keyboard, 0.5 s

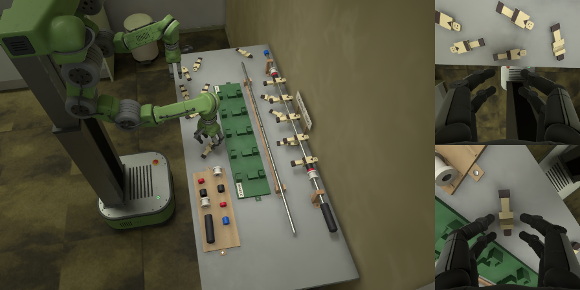R -49 1177 830, -1 100 0, -83 0 55, 42, tips 18 -29 147, 18 29 146, -18 29 146, -18 -29 147. L -211 1090 1175, 0 100 0, 17 0 -99, 42, tips 18 29 147, 18 -29 147, -18 -29 147, -18 29 147. Base. Camera 1231, -1 82 57, 100 1 0

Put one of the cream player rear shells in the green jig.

R> d3 f4 w2 q2
